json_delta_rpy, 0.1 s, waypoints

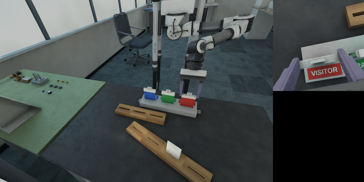R 690 102 106, 52 -4 -85, -8 -100 0, 67. Base. Camera 1205 16 523, -74 -27 -62, -27 96 -9

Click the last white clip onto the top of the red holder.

{"arm": {"position": {"x": -4.4, "y": 0.8, "z": 6.8}, "rotation": {"roll": -0.4, "pitch": -2.0, "yaw": 0.0}, "grip": 0.52}, "base": {"forward": 0.1, "left": -0.1, "turn_left": 0.0}}
